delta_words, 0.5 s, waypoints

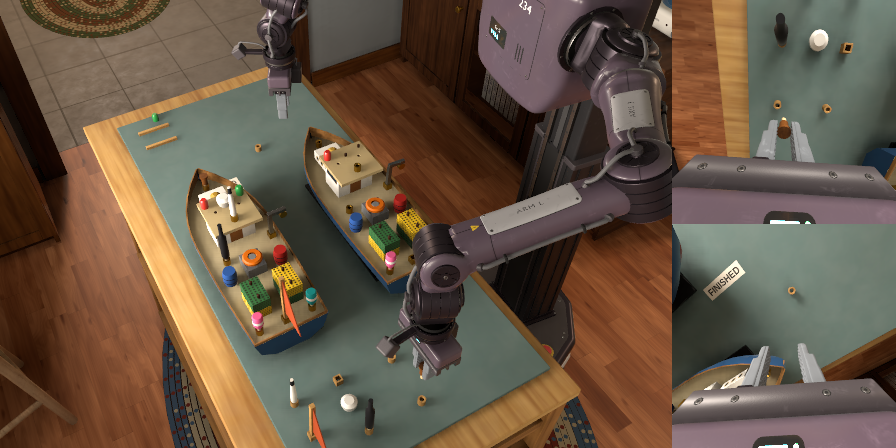R -131 974 1222, 0 100 0, 2 0 100, 37. L 137 1021 582, 0 100 0, -49 0 87, 17. Base. Camera 1135, -1 75 66, 100 1 0

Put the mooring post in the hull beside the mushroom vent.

R left 77 down 44 away 143 tipaway 0 L left 3 up 25 away 14 tipaway 0 close 7 B500500500
